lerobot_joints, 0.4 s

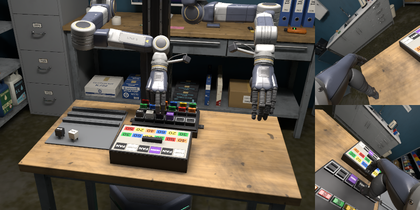R joints -7 80 -97 85 41 -84 94, 456 129 989, 3 -1 -100, 100 8 2, 46, tips 16 15 124, 24 76 125, 7 76 125, -10 40 60, -22 40 54. L joints 76 91 -91 79 88 -52 5, 547 456 1071, 0 -1 -100, -100 -1 0, 96, tips 15 12 123, 21 -106 124, 4 -106 125, -13 -107 122, -28 -104 102. Torso joints 663. Base. Camera 1526 317 1566, -87 -16 -46, -19 98 0
{"right_j1.pos": -7.3, "right_j2.pos": 79.5, "right_j3.pos": -96.9, "right_j4.pos": 85.2, "right_j5.pos": 41.2, "right_j6.pos": -83.7, "right_j7.pos": 93.8, "right_grip.pos": 48, "right_thumb_x.pos": 15.8, "right_thumb_y.pos": 14.8, "right_thumb_z.pos": 123.9, "right_index_x.pos": 23.7, "right_index_y.pos": 75.8, "right_index_z.pos": 125.4, "right_middle_x.pos": 6.6, "right_middle_y.pos": 76.1, "right_middle_z.pos": 125.4, "right_ring_x.pos": -10.0, "right_ring_y.pos": 40.4, "right_ring_z.pos": 59.5, "right_little_x.pos": -21.6, "right_little_y.pos": 40.0, "right_little_z.pos": 54.3, "left_j1.pos": 76.0, "left_j2.pos": 90.7, "left_j3.pos": -91.3, "left_j4.pos": 79.5, "left_j5.pos": 88.0, "left_j6.pos": -52.0, "left_j7.pos": 5.5, "left_grip.pos": 100, "left_thumb_x.pos": 15.1, "left_thumb_y.pos": 12.0, "left_thumb_z.pos": 123.1, "left_index_x.pos": 21.1, "left_index_y.pos": -105.7, "left_index_z.pos": 124.2, "left_middle_x.pos": 4.0, "left_middle_y.pos": -106.2, "left_middle_z.pos": 125.3, "left_ring_x.pos": -12.5, "left_ring_y.pos": -106.9, "left_ring_z.pos": 121.5, "left_little_x.pos": -28.1, "left_little_y.pos": -104.4, "left_little_z.pos": 102.2, "t1.pos": 662.5, "forward.pos": 0.0, "left.pos": 0.0, "turn_left.pos": 0.0}

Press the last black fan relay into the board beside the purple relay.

{"right_j1.pos": 10.0, "right_j2.pos": 80.7, "right_j3.pos": -99.0, "right_j4.pos": 95.0, "right_j5.pos": 41.3, "right_j6.pos": -79.9, "right_j7.pos": 89.3, "right_grip.pos": 50, "right_thumb_x.pos": 14.7, "right_thumb_y.pos": 15.3, "right_thumb_z.pos": 124.8, "right_index_x.pos": 23.7, "right_index_y.pos": 78.4, "right_index_z.pos": 125.3, "right_middle_x.pos": 6.6, "right_middle_y.pos": 78.9, "right_middle_z.pos": 125.3, "right_ring_x.pos": -10.0, "right_ring_y.pos": 41.4, "right_ring_z.pos": 63.5, "right_little_x.pos": -21.6, "right_little_y.pos": 39.0, "right_little_z.pos": 58.3, "left_j1.pos": 76.0, "left_j2.pos": 90.5, "left_j3.pos": -91.4, "left_j4.pos": 79.4, "left_j5.pos": 87.9, "left_j6.pos": -51.9, "left_j7.pos": 5.3, "left_grip.pos": 100, "left_thumb_x.pos": 15.1, "left_thumb_y.pos": 12.0, "left_thumb_z.pos": 123.1, "left_index_x.pos": 21.1, "left_index_y.pos": -105.7, "left_index_z.pos": 124.2, "left_middle_x.pos": 4.0, "left_middle_y.pos": -106.2, "left_middle_z.pos": 125.3, "left_ring_x.pos": -12.5, "left_ring_y.pos": -106.9, "left_ring_z.pos": 121.5, "left_little_x.pos": -28.1, "left_little_y.pos": -104.4, "left_little_z.pos": 102.2, "t1.pos": 663.4, "forward.pos": 0.0, "left.pos": 0.0, "turn_left.pos": 0.0}
